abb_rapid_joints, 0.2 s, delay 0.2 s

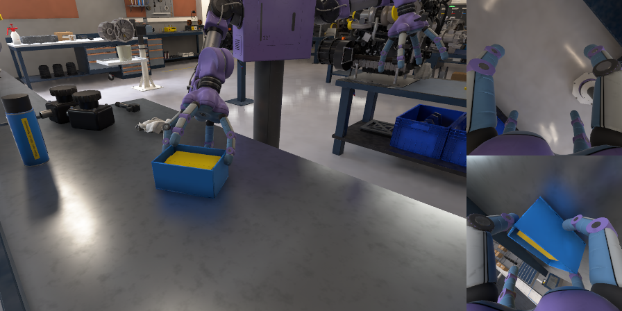R joints 27 21 91 29 -100 -29, 739 -495 982, 55 -37 -75, 56 83 0, 154, tips 0 -78 179, 63 0 179, 1 96 181, -109 0 179. L joints 7 101 133 -122 95 -45, 460 412 1131, 30 11 -95, 49 -87 5, 195, tips 0 110 179, 110 0 179, 0 -110 179, -110 0 179. Camera 1434 -569 1308, -87 23 -43, 26 97 -1
T_ROB_R: MoveAbsJ [27.1,20.5,91.5,29.4,-99.9,-29.2], vmax, fine, tool0;
T_ROB_R: g_MoveTo 154.5;
T_ROB_R: Set_thumb [0.0,-78.5,179.0];
T_ROB_R: Set_index [62.6,0.0,178.9];
T_ROB_R: Set_middle [0.7,95.6,180.7];
T_ROB_R: Set_ring [-109.5,0.0,178.9];
T_ROB_L: MoveAbsJ [7.2,101.3,132.9,-122.1,95.1,-45.0], vmax, fine, tool0;
T_ROB_L: g_MoveTo 195.4;
T_ROB_L: Set_thumb [0.0,109.8,178.8];
T_ROB_L: Set_index [109.9,0.0,178.8];
T_ROB_L: Set_middle [0.0,-109.9,178.8];
T_ROB_L: Set_ring [-109.9,0.0,178.8];

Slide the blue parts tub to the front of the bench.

T_ROB_R: MoveAbsJ [32.0,10.0,86.2,22.7,-95.2,-40.4], vmax, fine, tool0;
T_ROB_R: g_MoveTo 139.5;
T_ROB_R: Set_thumb [0.0,-64.3,178.2];
T_ROB_R: Set_index [62.9,0.0,179.1];
T_ROB_R: Set_middle [-0.7,78.0,183.0];
T_ROB_R: Set_ring [-109.4,0.0,179.0];
T_ROB_L: MoveAbsJ [7.4,100.7,132.8,-122.5,95.5,-45.3], vmax, fine, tool0;
